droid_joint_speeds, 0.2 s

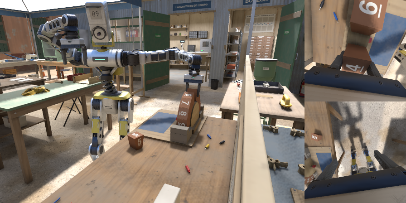R joints 124 8 -96 74 -57 98 -114, 427 9 409, 0 0 -100, 0 -100 0, 110. L joints 80 117 -85 90 -82 83 139, 198 640 196, 8 -2 -100, -24 -97 0, 58. Torso joints 459. Base. Camera 1370 623 507, -94 -19 -30, -20 98 -1

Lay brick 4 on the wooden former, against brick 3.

[0.00, 0.00, 0.00, 0.00, 0.00, 0.00, 0.00, 0.00, -0.01, 0.02, -0.08, 0.01, 0.01, -0.09, -0.02, 0.57, 0.000, 0.000, 0.000, 0.00]
